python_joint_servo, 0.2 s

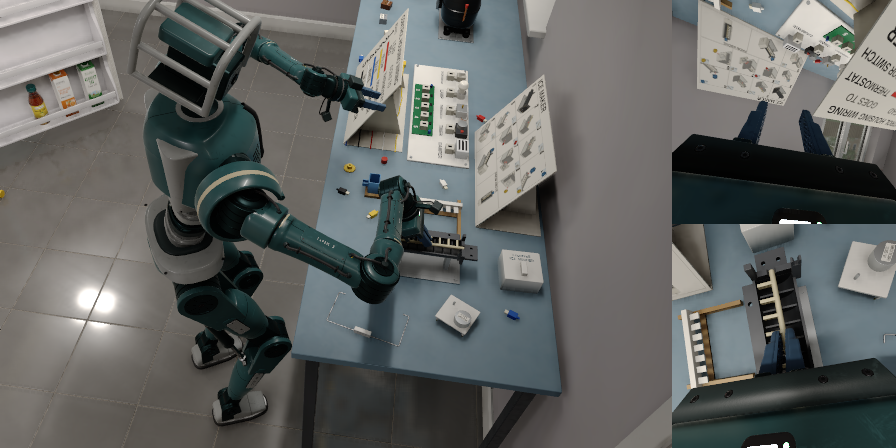R joints 69 45 -85 104 40 -84 -87, 534 -242 104, 47 -26 -84, -50 -87 -2, 6. L joints 69 50 -76 124 17 -68 72, 551 145 269, 90 -15 -41, 16 99 0, 44. Torso joints 424. Base. Camera -149 -1064 1371, 29 58 -76, 92 -38 6
right.servo_j([1.202, 0.787, -1.487, 1.816, 0.704, -1.458, -1.517])
right.gripper.move(0.006)
left.servo_j([1.213, 0.870, -1.325, 2.161, 0.305, -1.185, 1.258])
left.gripper.move(0.044)
torso.move(0.424)
base.move(0.000, 0.000, 0.000)

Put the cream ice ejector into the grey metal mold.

right.servo_j([1.209, 0.785, -1.502, 1.809, 0.712, -1.444, -1.512])
right.gripper.move(0.000)
left.servo_j([1.215, 0.868, -1.324, 2.158, 0.309, -1.185, 1.255])
torso.move(0.423)
